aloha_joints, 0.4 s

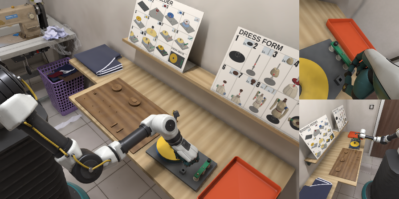R joints 15 35 80 -2 -80 65, 450 -574 84, 0 -4 -100, 34 -94 4, 3, tips 18 33 106, 18 58 108, 7 45 63, -11 43 56, -22 42 51. Torso joints 435. Base. Camera -122 -783 919, 60 45 -66, 65 -76 8
[0.261, 0.614, 1.390, -0.029, -1.388, 1.142, 0.03, 0.018, 0.033, 0.106, 0.018, 0.058, 0.108, 0.007, 0.045, 0.063, -0.011, 0.043, 0.056, -0.022, 0.042, 0.051, 0.435, 0.000, 0.000, 0.000]

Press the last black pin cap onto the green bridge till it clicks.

[0.362, 0.666, 1.116, 0.010, -1.176, 1.048, 0.00, 0.018, 0.036, 0.104, 0.019, 0.052, 0.106, 0.007, 0.045, 0.063, -0.011, 0.044, 0.055, -0.022, 0.042, 0.051, 0.435, 0.000, 0.000, 0.000]
